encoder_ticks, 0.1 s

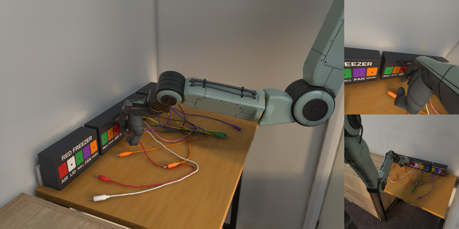R joints -27 8 94 -33 -69 68, 634 176 50, 24 15 -96, 82 -56 12, 8, tips 22 37 128, 24 76 131, 8 53 89, -13 49 79. Torso joints 701. Camera 131 798 494, 44 -80 -41, -88 -48 0
1745,2137,3117,1678,1266,2827,8,22,37,128,24,76,131,8,53,89,-13,49,79,701

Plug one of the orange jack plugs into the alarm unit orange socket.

1769,2124,3120,1749,1311,2747,8,22,37,128,24,75,131,8,53,89,-13,49,79,701
